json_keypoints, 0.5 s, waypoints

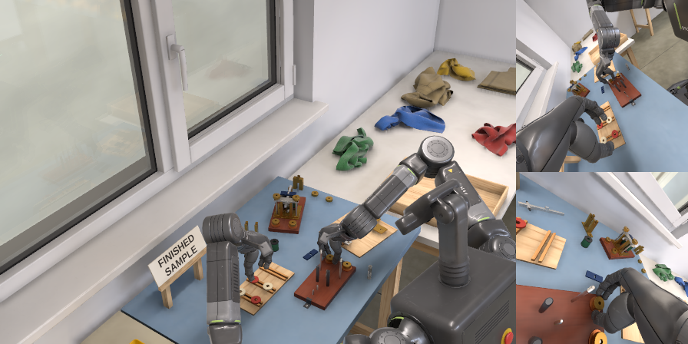R 474 -49 34, 0 -1 -100, 98 -21 1, 26, tips 14 26 124, 24 67 125, 6 67 125, -10 41 58, -21 40 53. L 451 255 191, 0 0 -100, -25 97 0, 39, tips 15 -20 125, 24 -74 125, 7 -74 126, -10 -40 66, -22 -39 59. Base. Camera -361 931 1167, 64 -54 -54, -67 -75 -4
{"right": {"points": [473.9, -47.5, 154.4, 451.7, -43.8, 34.3, 496.7, -53.7, 34.5], "thumb": [14.5, 25.6, 124.3], "index": [23.5, 66.9, 125.3], "middle": [5.7, 66.5, 125.1], "ring": [-9.5, 41.1, 58.4], "little": [-21.3, 40.0, 53.1]}, "left": {"points": [451.5, 254.9, 311.0, 443.9, 283.2, 191.0, 458.8, 226.1, 191.0], "thumb": [15.1, -19.9, 124.9], "index": [23.8, -73.7, 125.5], "middle": [6.6, -74.2, 125.6], "ring": [-9.8, -40.2, 65.8], "little": [-21.6, -39.1, 59.3]}, "base": [0.0, 0.0, 0.000]}

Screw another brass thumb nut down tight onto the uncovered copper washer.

{"right": {"points": [474.0, -49.2, 154.3, 457.4, -65.4, 34.3, 490.5, -33.1, 34.3], "thumb": [14.3, 24.9, 124.3], "index": [23.5, 67.2, 125.3], "middle": [6.7, 68.3, 125.1], "ring": [-10.5, 41.0, 64.5], "little": [-21.5, 39.9, 57.8]}, "left": {"points": [451.6, 255.1, 310.8, 443.7, 283.8, 190.8, 458.6, 226.5, 190.7], "thumb": [14.9, -19.9, 125.0], "index": [23.8, -73.8, 125.5], "ring": [-9.8, -40.1, 65.2], "little": [-21.5, -39.3, 59.5]}, "base": [-0.1, 0.0, 0.000]}
